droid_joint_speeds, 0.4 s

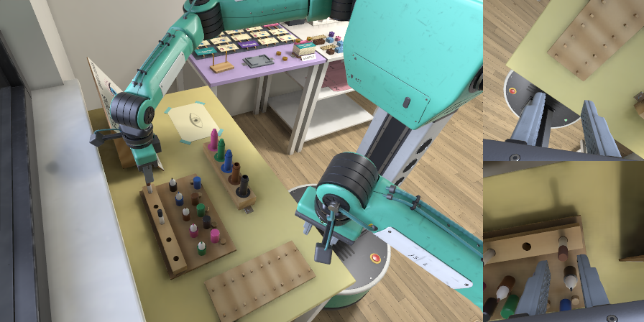R joints 77 30 -92 70 82 -78 45, 708 -212 111, 0 0 -100, -8 -100 0, 30. L joints 55 44 -59 115 81 -105 91, 477 189 201, -16 -8 -98, 43 -90 0, 40. Torso joints 663. Base. Camera 812 344 733, -41 -55 -72, -85 53 8

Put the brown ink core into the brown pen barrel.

[-0.06, -0.04, 0.00, -0.09, -0.03, 0.06, -0.04, 0.73, 0.00, 0.00, 0.00, 0.00, 0.00, 0.00, 0.00, 0.64, 0.000, 0.000, 0.000, 0.000]
